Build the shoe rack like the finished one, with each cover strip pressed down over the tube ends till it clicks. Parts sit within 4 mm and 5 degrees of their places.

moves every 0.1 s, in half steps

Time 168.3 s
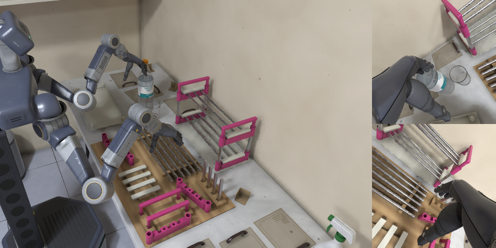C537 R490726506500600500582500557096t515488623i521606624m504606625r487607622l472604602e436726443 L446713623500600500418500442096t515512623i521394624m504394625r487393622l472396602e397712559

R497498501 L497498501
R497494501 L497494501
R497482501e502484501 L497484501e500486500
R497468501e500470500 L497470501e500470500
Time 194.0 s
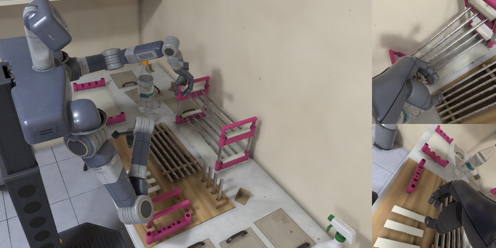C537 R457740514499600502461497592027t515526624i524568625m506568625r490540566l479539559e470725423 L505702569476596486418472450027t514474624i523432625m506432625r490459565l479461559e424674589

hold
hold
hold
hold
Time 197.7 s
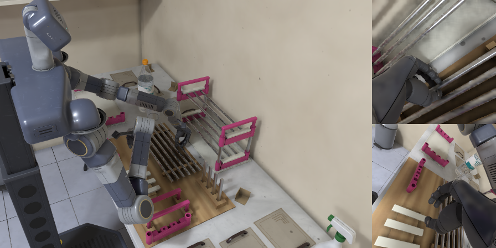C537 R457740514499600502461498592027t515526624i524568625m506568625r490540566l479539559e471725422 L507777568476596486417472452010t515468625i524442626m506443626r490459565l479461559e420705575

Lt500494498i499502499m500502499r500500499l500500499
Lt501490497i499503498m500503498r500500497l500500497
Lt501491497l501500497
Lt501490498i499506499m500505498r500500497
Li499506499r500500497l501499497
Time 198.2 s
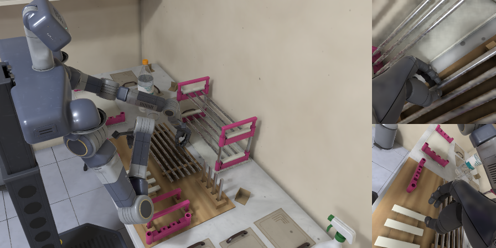C537 R457740514499600502461498592027t515526624i524568625m506568625r490540566l479539559e471725422 L507777568476596486417472452009t515466624i524442625m506442626r490459563l479461557e420705575

hold
L498494499t501491497i499505498r500500497
L497472501r500499497l500500498
L495444502
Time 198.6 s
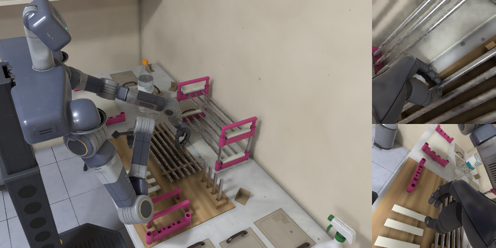C537 R457740514499600502461498592027t515526624i524568625m506568625r490540566l479539559e471725422 L507774568476596486417472452009t515466625i524443626m507443626r490459559l479460554e420705575

L484418510e489476530
L475402517r500499498l500499499e481470537
L470396524499500502500e478468538
L467398525e480468535
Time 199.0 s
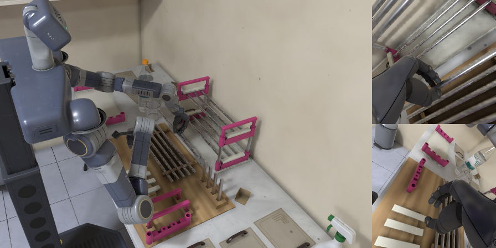C537 R457740514499600502461498592027t515526624i524568625m506568625r490540566l479539559e471725422 L503755571476596486417473451009t515467624i524443626m507443626r490458557l479459552e415699583

L464398526r499499499l500499499e481466533
L464398527499502502500e482464531
L464400527e482462529
L464400527e485458528
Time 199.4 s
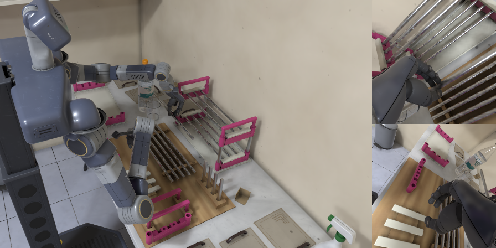C537 R457740514499600502461498592027t515526624i524568625m506568625r490540566l479539559e471725422 L495733577476596486417472452009t515467624i524443626m507443626r490457556l478458551e410692590

L462398527498500504500
L462398527
L464400526
L464400527499502502500e489450519
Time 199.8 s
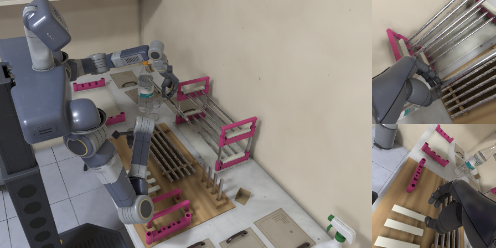C537 R457740514499600502461498592027t515526624i524568625m506568625r490540566l479539559e471725422 L487711583475596485417471452009t515467624i524443626m507443626r490457556l478458551e407683595

L464400527e489444519
L460404530e488446517
L451424535498500504500e469448519
L441448544e446448522
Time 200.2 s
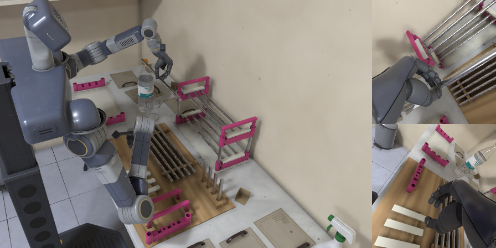C537 R457740514499600502461498592027t515526624i524568625m506568625r490540566l479539559e471725422 L480693589474595485417470453009t515467624i524443626m507443626r490457556l478458551e402671600

L429476556499502502500e425460521
L418496564499502502500e416486515
L413510566497502503500e420508508
L416518565e425520501
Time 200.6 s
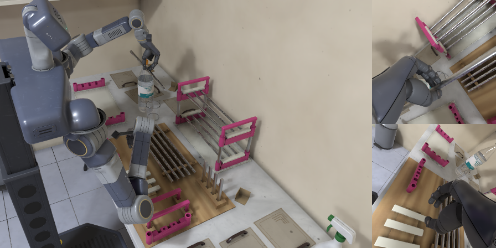C537 R457740514499600502461498592027t515526624i524568625m506568625r490540566l479539559e471725422 L464689602472595485417468454009t515467624i524443626m507443626r490457556l478458551e384667603

L416520565498502504500e429522497
L417520563e437518494
L417518563498500504500e441518491
L417520563e441512489
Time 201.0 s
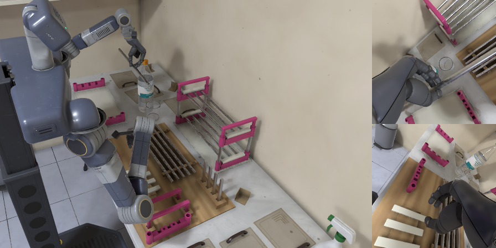C537 R457740514499600502461498592027t515526624i524568625m506568625r490540566l479539559e471725422 L443694619469594483418465456009t515467624i524443626m507443626r490457556l478458551e369672602

L419528562501502503500
L425538559501502503500
L436558550498502504500
L444576541
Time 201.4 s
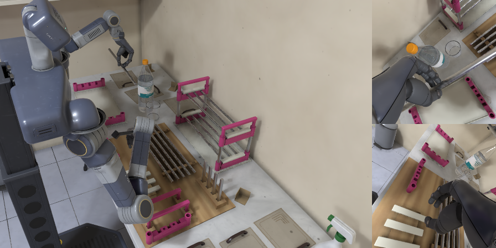C537 R457740514499600502461498592027t515526624i524568625m506568625r490540566l479539559e471725422 L428701631468593483418463456009t515467624i524443626m507443626r490457556l478458551e359677598

L450586537e470542478
L453586536501500503500e475538478
L453586536
L451588535
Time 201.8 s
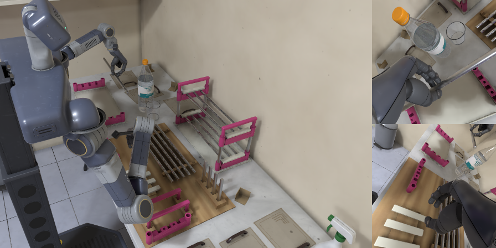C537 R457740514499600502461498592027t515526624i524568625m506568625r490540566l479539559e471725422 L416723640466592482418461457009t515467624i524443626m507443626r490457556l478458551e354686594

L451588535502502501500
L453588536
L453588536499500502500
L452588533499500502500
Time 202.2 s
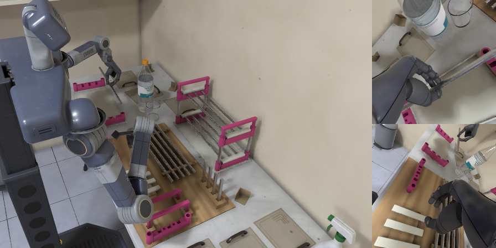C537 R457740514499600502461498592027t515526624i524568625m506568625r490540566l479539559e471725422 L406743649465592481418460458009t515467624i524443626m507443626r490457556l478458551e353693590

L455586532
L460582530502502501500
L470568522
L482552510
